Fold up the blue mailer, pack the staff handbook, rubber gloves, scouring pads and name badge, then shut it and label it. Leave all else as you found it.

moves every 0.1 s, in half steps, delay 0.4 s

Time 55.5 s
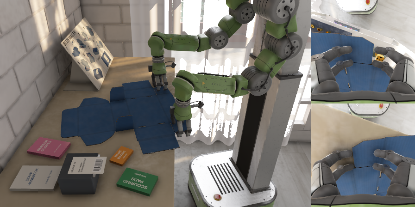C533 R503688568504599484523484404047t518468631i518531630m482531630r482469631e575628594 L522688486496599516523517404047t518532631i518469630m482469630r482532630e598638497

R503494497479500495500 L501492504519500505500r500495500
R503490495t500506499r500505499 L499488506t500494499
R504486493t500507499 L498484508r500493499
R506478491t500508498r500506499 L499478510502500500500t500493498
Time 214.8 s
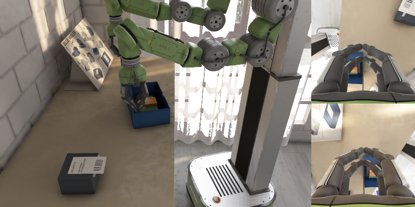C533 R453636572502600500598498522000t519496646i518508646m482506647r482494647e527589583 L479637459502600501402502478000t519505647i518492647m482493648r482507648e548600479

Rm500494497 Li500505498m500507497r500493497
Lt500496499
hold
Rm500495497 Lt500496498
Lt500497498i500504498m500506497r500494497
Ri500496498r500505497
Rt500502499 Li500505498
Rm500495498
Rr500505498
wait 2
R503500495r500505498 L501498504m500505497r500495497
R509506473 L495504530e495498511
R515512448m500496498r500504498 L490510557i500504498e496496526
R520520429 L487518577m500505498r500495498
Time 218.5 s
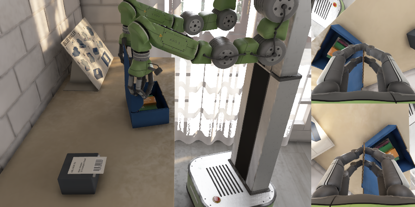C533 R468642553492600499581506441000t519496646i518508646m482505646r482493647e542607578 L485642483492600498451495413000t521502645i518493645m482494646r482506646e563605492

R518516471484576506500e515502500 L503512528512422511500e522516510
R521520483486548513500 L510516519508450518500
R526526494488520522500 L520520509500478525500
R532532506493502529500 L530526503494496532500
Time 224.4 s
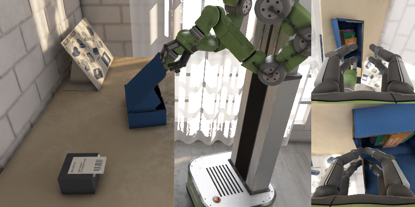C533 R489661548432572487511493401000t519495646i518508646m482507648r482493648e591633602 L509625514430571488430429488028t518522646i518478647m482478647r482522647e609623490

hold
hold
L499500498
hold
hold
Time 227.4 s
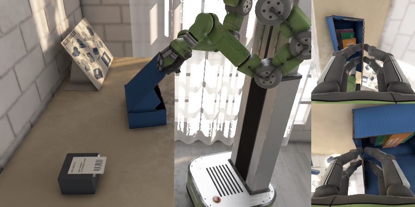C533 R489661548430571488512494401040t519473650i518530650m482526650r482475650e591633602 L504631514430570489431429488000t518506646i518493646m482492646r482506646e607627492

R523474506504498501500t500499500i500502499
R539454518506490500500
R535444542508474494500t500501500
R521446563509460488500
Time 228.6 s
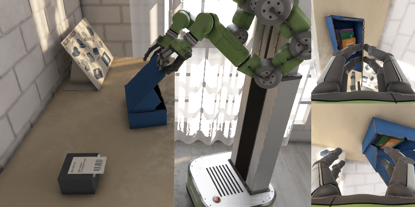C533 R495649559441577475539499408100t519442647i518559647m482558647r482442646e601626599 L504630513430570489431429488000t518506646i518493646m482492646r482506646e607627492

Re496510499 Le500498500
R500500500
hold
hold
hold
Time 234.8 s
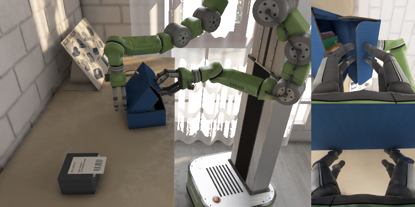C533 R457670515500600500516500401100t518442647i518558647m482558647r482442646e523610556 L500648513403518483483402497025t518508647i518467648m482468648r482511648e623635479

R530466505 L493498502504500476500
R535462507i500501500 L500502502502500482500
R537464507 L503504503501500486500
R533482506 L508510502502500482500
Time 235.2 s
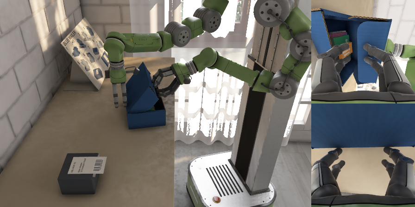C533 R458664515499600500516500401099t519442647i518557647m482558647r482442646e524609557 L498649512412546485455411492035t518508647i518457647m482457647r482510646e618632485

R526502504i500500499 L510514502503500480500
L508510502501502486500r500501500
L501504502
L500502502500500498500
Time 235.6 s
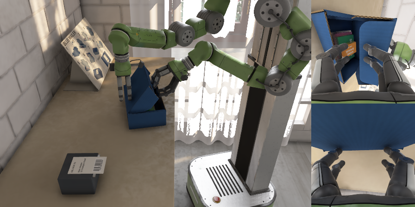C533 R465656516499600499516499401100t518442647i518558647m482558647r482442646e529610558 L498650513418556486445417491035t518507646i518456647m482456647r482509646e615631487

Lr500501500
R505506503
R509508504500500498500i500499501 L508504502501500496500
R513512505 L514510503502500492500
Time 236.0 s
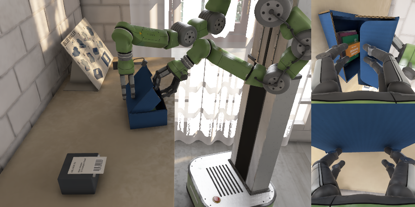C533 R467657516499600500516500401100t518442647i518558646m482558647r482442646e529610559 L499652513423563487438422490034t519506646i518456647m482456647r482509646e614631488

R516514504501500496500 L517518504502500490500
R516518504501498494500 L516524504502500490500r500501500
R516520504501498494500 L514526503502500492500
R514520503501500494500 L512524503501500494500
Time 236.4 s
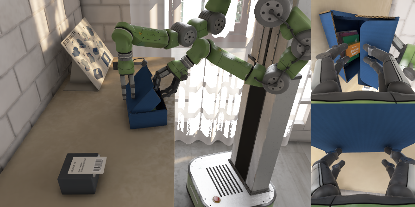C533 R467657516500600500516500401100t518442647i518559646m482558647r482442646e530610559 L500653513425565487436424489034t519506646i518456647m482456647r482508645e615630488

R514522503501500494500i500498501 L512526503
R514522503501498494500 L510526502
R514522503 L512522503
R512520503503500497500t502500499 L512514503
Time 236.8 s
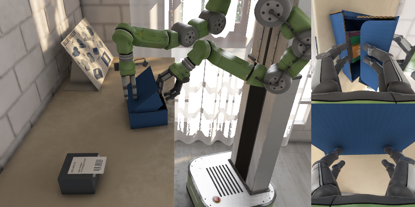C533 R469659516502600500516500401100t518442647i518559646m482558647r482442646e530611559 L503658513428569488432427488035t518506646i518456647m482456647r482506644e616630487

Ri500498501 L508506502
R509516504t501500500
Lt500502501
hold
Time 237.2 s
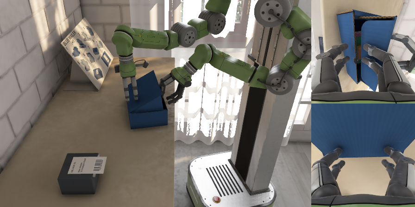C533 R470660517505600500516500401101t518442646i518558646m482558647r482442646e530611559 L506663514429569488431428489035t518507646i518456647m482456647r482504644e618630485

hold
R512518503t500501501 L502502500500500500500
R514522503502498499500 L506506501
R514524503 L508506502
R514524503i500497501 L508502502e503506497
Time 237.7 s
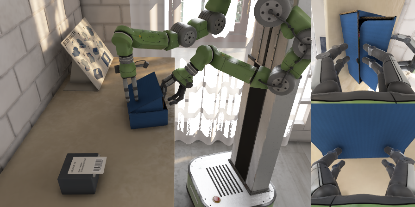C533 R470660517506600500516500401101t519442646i518559646m482558647r482442646e530611559 L507663514429570488431428489035t518506646i518456647m482456647r482505644e618630485

R513522505500498498500 L514494503499500504500
R511522505 L523482500498500508500
R507518504 L540464479499500510500
R508516502 L551450453499500510500m500499499
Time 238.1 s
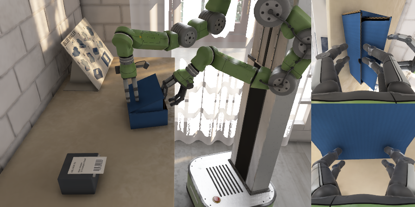C533 R471662517506600501516500401101t518442647i518558646m482558647r482442646e530612559 L508665514429570489431428489035t518506646i518456647m482456647r482505644e619630484

R508516502 L541452426498500510500i500499499m500498499
R507516504 L523462411
L510472418499498504500i500499500
R505516503 L505478441499498504500i500499500
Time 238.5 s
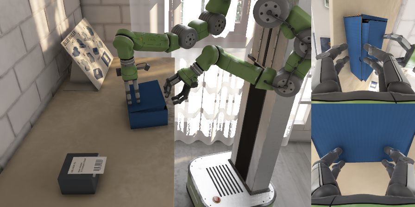C533 R472664517507600501516499401100t519442647i518558647m482558647r482442646e531613559 L514660511426566488435425489036t518508647i518456647m482456647r482509645e628627478

R505516503r500501501 L502488469499500504500
hold
Rm500500499 L500500498
Rt500501500 Le488548497
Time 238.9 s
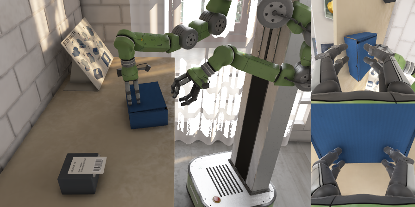C533 R472664517506600500516499401100t519442647i518558647m482558647r482442646e531614559 L519652494423563488438422490038t518508647i518455647m482454646r482509645e642625487

Rr500501501
Rm500501500
hold
R509508506t500499500i500499501
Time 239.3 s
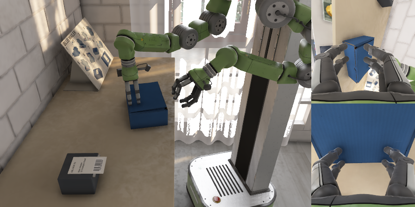C533 R472664517506600501516500401099t519442647i518558647m482558646r482441646e531614559 L519651492422562488439421490038t518508647i518454647m482454646r482509645e643625489

R513500505r500502501
R519490505
R529482507i500499500
R563478512i500501499
R591486517r500499500
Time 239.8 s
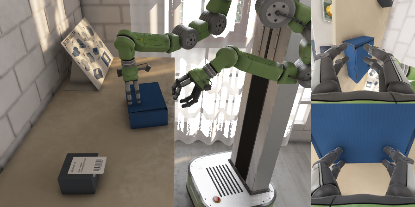C533 R473664517506600501516500401099t519442647i518558647m482559646r482441647e532614560 L519651492422562488439421490038t518508647i518454647m482454646r482509645e643625489

R579506514r500499499
R546526507
R517532504
R504526501
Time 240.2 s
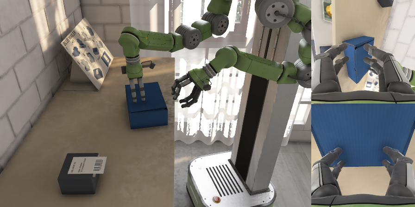C533 R485661519506600501516500401099t519442647i518557647m482559646r482443647e541616564 L519651492422562488439421490038t518508647i518454647m482454646r482509645e643625489

R502518500
R501508502m500500501
R501486504m500500501r500501501
R501464502
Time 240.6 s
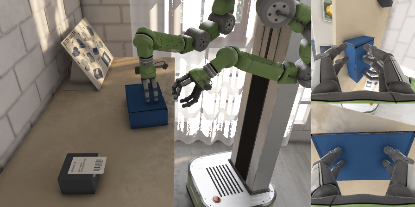C533 R491665520506600501516500401100t519442647i518558647m482559646r482442646e546620566 L519651492422562488439421490038t518508647i518454647m482454646r482509645e643625489

R500464500e497468497 Le500502500
hold
hold
hold
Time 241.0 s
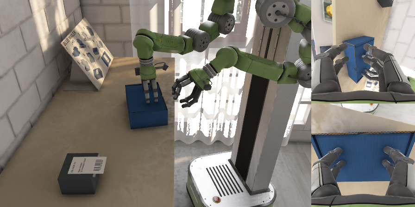C533 R491663520506600501516500401100t519442647i518558647m482558647r482442646e545618566 L519651492422562488439421490038t518508647i518454647m482454646r482509645e643625489

R501498502
hold
R499494512498490501500t500505500i500495500m500496500r500505500 L490500489505488505500t500512499i500506500m500506500r500511501e491516502
R497486528493474504500 L469504467515468516500i500511500m500512500
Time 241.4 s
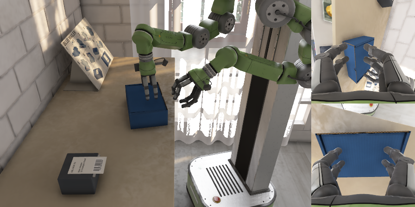C533 R491660520507600501516500401100t519442647i518558647m482558647r482442647e545616566 L519651492422562488439421490038t518508647i518454647m482454646r482509645e643625489

R495476546486456507500i500495500m500496500r500505500 L446506443526444527500t500509500i500512500m500512500r500509501
R492466564481442510500t500502500i500495500m500496500r500505500 L427508422534424535500i500512500m500512500
R485468566482432514500i500495500m500496500r500505500 L419510412545414534500i500512500m500512500
R473478559486430521500t500502500i500495500m500496500r500505500 L423510406556414522500i500512500m500512500
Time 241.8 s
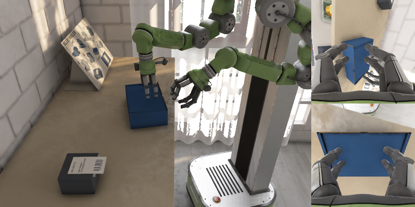C533 R490659522505600499525498403093t519446647i518554647m482555647r482445647e546616568 L516652488421558482445419480042t518517646i518459647m482459646r482516646e641628489

R467486549490430524500t500503500i500495500m500496500r500505500 L429512404566416515500t500497499i500503499m500503499r500496499
R465486547489432526500t500504500i500495500m500495500r500505500 L432512402569416511500t500490497i500511497m500510497r500486496
R464486546489432526500t500504500i500495500m500495500r500505500 L437510408572424516500t500501500i500504500m500504500r500501500
R464486546489432526500t500504500i500495500m500495500r500505500 L449506415578436528500t500499499i500506499m500506499r500498499
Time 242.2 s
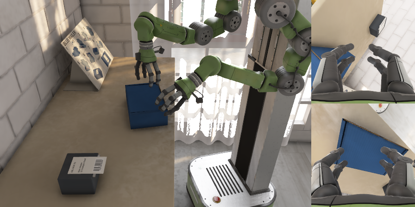C533 R486653535498599487566492426085t519448647i518549647m482551647r482451647e552616577 L500654470427552455487426434030t518520647i518474647m482474646r482520646e621637494

R465486547487432526500t500503500i500495500m500495500r500505500 L463504425580448541500t500506501i500500501m500500501r500508502
R467486547487432528500t500503500i500495500m500495500r500505500 L473502433579458553500t500503501i500499501m500499501
R471488542489438526500t500503500i500495500m500495500r500505500 L478502439581464562500
R477490533493452521500t500504500i500495500m500495500r500505500 L478504439580464566500
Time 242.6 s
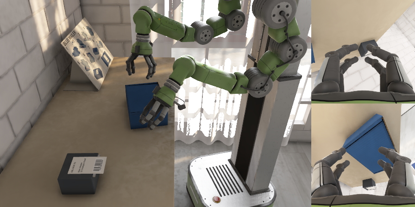C533 R477650545488596473596504474073t519453647i518542647m482545647r482457647e553617583 L486658448444570456543480412020t518517645i518481645m482481645r482515645e594638494

R484494521495470513500t500505500i500495500m500495500r500505500 L475506434583468562500
Rt500505500i500495500m500495500r500505500 L473508427586474561500
Rt500505500i500495500m500495500r500505500 L470508416588482559500
R502498499500500500500t500505500i500495500m500495500r500505500 L468508407591488558500
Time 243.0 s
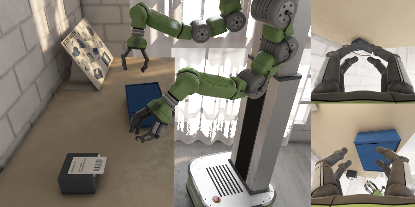C533 R471647552487591462598519510065t519456647i518537647m482540647r482462647e551616587 L481658437426563475558541430024t518520647i518480646m482480646r482520646e592638490

Rt500505500i500495500m500495500r500505500 L467512419572494549500
Rt500505500i500495500m500495500r500505500 L467524452541498533500
Rt500505500i500495500m500495500r500505500 L473526485514498518500
R503500505t500506500i500495500m500495500r500505500 L487514501502498507500
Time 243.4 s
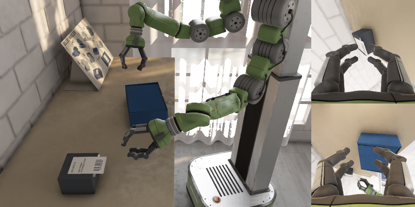C533 R470647553487591460597521515051t519464647i518531647m482533647r482469647e551616588 L472660419405532498532594489024t518520647i518480647m482480646r482520646e585639479

Rt500506500i500495500m500494500r500505500
Rt500506500i500495500m500494500r500505500
Rt500506500i500495500m500495500r500505500
Rt500506500i500495500m500494500r500505500
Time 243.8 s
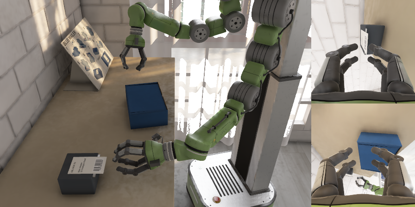C533 R470647553487591460597521515040t519469647i518526647m482528647r482474647e551616588 L468664414402521500521598500024t518520647i518480647m482480646r482520646e580639472

Rt500506500i500495500m500494500r500505500
R502496499t500506500i500495500m500494500r500505500 L500498502
Rt500506500i500495500m500494500r500505500
Rt500506500i500495500m500494500r500505500
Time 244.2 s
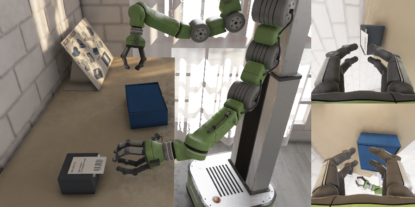C533 R470647553487591460597521515027t519477647i518520647m482522647r482480647e551616588 L468664415402521500521598500024t518520647i518480647m482480646r482520646e580639472

Rt500506500i500495500m500494500r500505500
Rt500506500i500495500m500494500r500505500
Rt500506500i500495500m500494500r500505500 L501498502
Rt500506500i500495500m500494500r500505500
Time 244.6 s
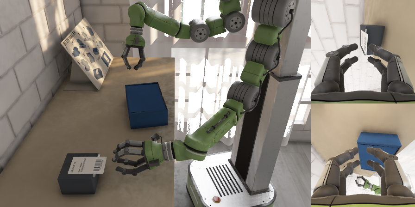C533 R470647553487591460597521515012t519486647i518514647m482514647r482486647e551616588 L468664415402521500521598500024t518520647i518480647m482480646r482520646e580639472

Rt500505500i500495500m500495500r500505500e500490500 L500500502e497484497
Rt500503498i500496498m500496498r500504498 L491512502500500508500
Rt500512494i500483492m500483491r500517492 L481526503500500515500
Rt500517491i500477487m500476486r500523487 L472532503500500515500
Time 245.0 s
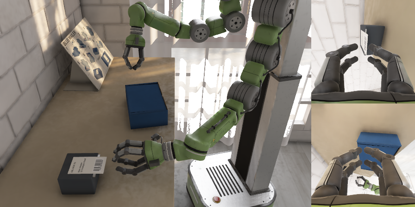C533 R470647553487591460597521515000t519492647i518509647m482508647r482491647e551616588 L467664415402521500521598500024t518520647i518480647m482480646r482520646e580639472

Rt500509496i500487494m500487494r500513494 L465518501499500512500
Rt500503499i500495498m500495498r500504498 L465508501
Rt500502499i500496498m500496498 L468500502
Rr500504498 L477496502
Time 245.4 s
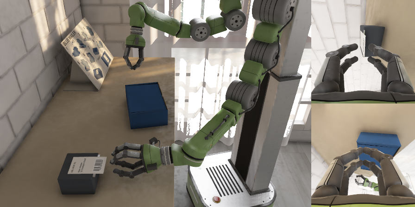C533 R470647553487591460597521515000t519495646i518506646m482505646r482494646e551615588 L463668415401513500513599500024t518520647i518480647m482480646r482520646e576638469

L485498502500500500500
Rr500504498
hold
Rt500502498m500496498
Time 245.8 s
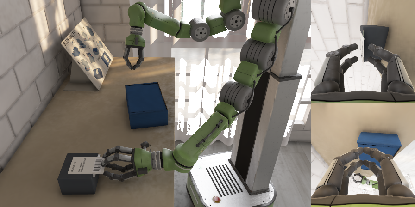C533 R470647553487591460597521515000t519494646i518507646m482506646r482493646e551615588 L456670415401511500511599500024t518520647i518480647m482480646r482520646e571636466

hold
Ri500496498
Rt500503499
L501496502
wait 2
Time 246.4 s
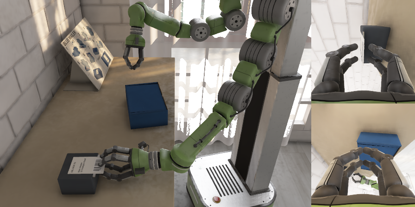C533 R470647553487591460597521515000t519494646i518507646m482506646r482493646e551615588 L455669415401511500511599500024t518520647i518480647m482480646r482520646e570635465

hold
Rr500504498 Lt500495500i500505500m500504500r500495500
hold
Rt500502499 Lt500495500i500505500m500504500r500495500
Rr500503499 Lt500495500i500505500m500504500r500495500
Lt500495500i500505500m500504500r500495500
Lt500495500i500505500m500504500r500495500
Lt500495500i500505500m500505500r500495500
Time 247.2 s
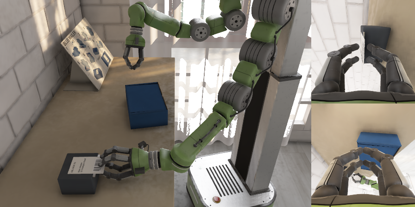C533 R470647553487591460597521515000t519494646i518507646m482506646r482493646e551615588 L455669415401511500511599500015t518515647i518484647m482483646r482516647e570635465

Lt500495500i500505500m500505500r500495500
Lt500495500i500505500m500505500r500495500
Li500505500m500505500r500495500
Rm500497499 Lt500499500i500501500m500505500
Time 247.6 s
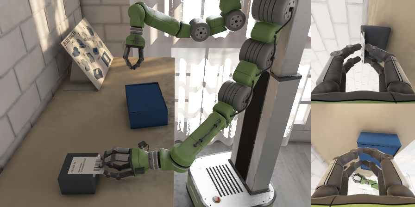C533 R470647553487591460597521515000t519494646i518507646m482506646r482493646e551615588 L455669415401511500511599500003t518509647i518490647m482488646r482510647e570635465

Lt500494497i500508496m500506497r500493497
Rm500497498 Lt500483491i500523487m500521488r500478487
Lt500474484i500536476m500533477r500466476
Ri500497499 Lt500472481i500539471m500536473r500463472
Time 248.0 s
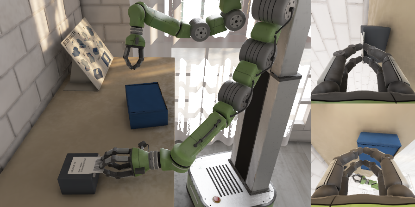C533 R470647553487591460597521515000t519494646i518507646m482506646r482493646e551615588 L456669415401511500511599500000t518506647i518492648m482492647r482506647e570635466

Lm500536474r500464473
L503492503500500498500i500538472
L505482503501500490500t500474482
L511456505499500479500
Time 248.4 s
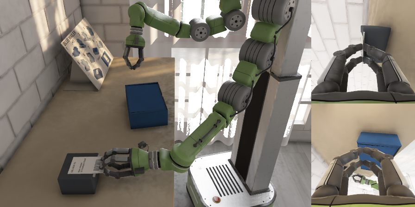C533 R470647553487591460597521515000t519494646i518507646m482506646r482493646e551615588 L455669415401511500511599500000t518504646i518494646m482494646r482504646e570635465

L522414503500500469500
L531390510499500465500
L536400530498498467500
Rm500496499 L526430562496496474500
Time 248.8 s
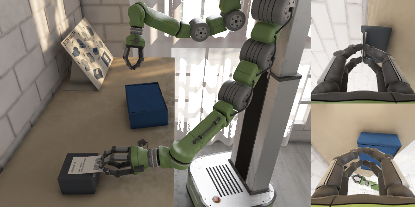C533 R470647553487591460597521515000t519494646i518507646m482506646r482493646e551615588 L456664416402521500521598500000t518503646i518494646m482494645r482504646e572635468

L503458596493494486500
L486476620493494496500
L481484631492494500500
L488484631494494500500
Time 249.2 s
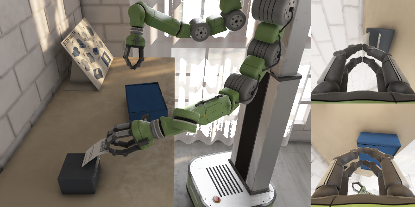C533 R470647553487591460597521515000t519494646i518507646m482506646r482493646e551615588 L462647422408540498540592499000t518503646i518494646m482494645r482504646e577631474

L496488631498496501500
L507492628501496502500
L513496627503496503500
L515496628505496503500
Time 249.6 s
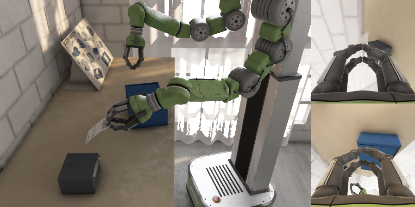C533 R470647553487591460597521515000t519494646i518507646m482506646r482493646e551615588 L459643451409541490542591497000t518503646i518494646m482494645r482504646e584632487

Ri500496499 L518498626507496506500
L529500623505496503500
L552506614504496501500
L571508604
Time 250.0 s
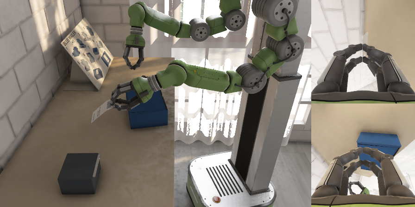C533 R470647553487591460597521515000t519494646i518507646m482506646r482493646e551615588 L460642475409540489541591500000t518503646i518494646m482494645r482504646e592632494

L580512599502498499500
L583514597502498499500
L581516597502498499500
L573514588502498499500
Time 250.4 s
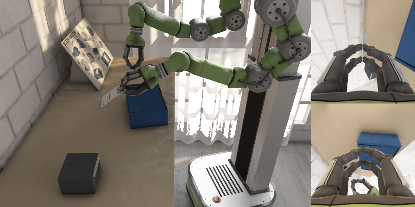C533 R470647553487591460597521515000t519494646i518507646m482506646r482493646e551615588 L470643499409539487539592503000t518503646i518494646m482494645r482504646e602633495

L557510570502498499500
L538508545
L518506519
L505502503
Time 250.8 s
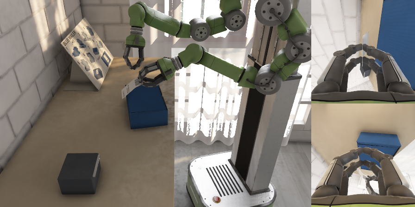C533 R470647553487591460597521515000t519494646i518507646m482506646r482493646e551615588 L486645520409540486540592505000t518503646i518494646m482494645r482504646e609633490

hold
Lt500475483i500539471r500465474
L502498500
R502500499e500490498 L502500500e500486500
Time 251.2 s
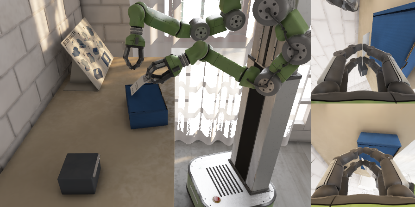C533 R470647553487591460597521515000t519494646i518507646m482506646r482493646e551615588 L491646526410540486540592506000t518503646i518494646m482494645r482504646e609633488

R503502486500500498500 L500510500500498500500e498488501
R507508473501500496500 L498520500e497496503
R508514459501500496500 L498530500e498508501
R507514448501500494500 L500528498
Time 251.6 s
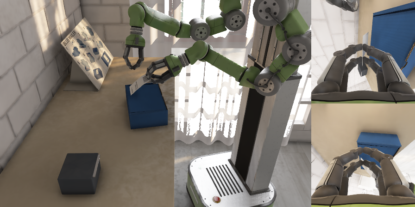C533 R470647553487591460597521515000t519494646i518507646m482506646r482493646e551614588 L491646526410541486540591506000t518503646i518494646m482494645r482504646e609633489

R508516442501500494500 L504528499
R508514442501500494500 L506524500
R510516445500500494500 L510524501500500498500
R510518445500500492500 L512520503501500496500
